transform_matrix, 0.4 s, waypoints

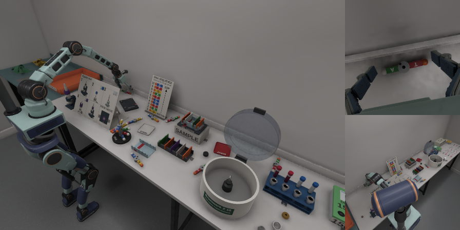R 744 66 845, 39 2 -92, 7 -100 1, 138. Base. Camera -270 -1189 1687, 66 47 -58, 59 -81 2
matrix: 0.919 0.070 0.388 0.744 0.068 -0.998 0.019 0.066 0.388 0.009 -0.921 0.845; gripper: 0.138
base: 0.000 0.000 0.000

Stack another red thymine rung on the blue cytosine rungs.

matrix: 0.918 0.070 0.390 0.744 0.068 -0.998 0.019 0.065 0.391 0.009 -0.921 0.825
base: 0.001 0.000 0.000
